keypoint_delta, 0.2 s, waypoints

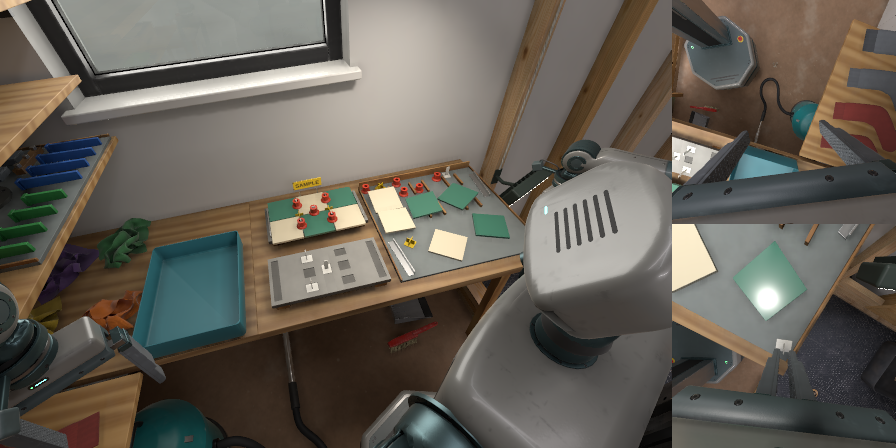R 603 738 688, 0 100 0, 83 0 56, 15. L -371 501 138, 0 100 0, -76 0 -65, 128. Base. Camera 817, -4 70 71, 100 6 0

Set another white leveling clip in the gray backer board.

R500506499500500502501500501 L500500500500500500500500500 B500500500
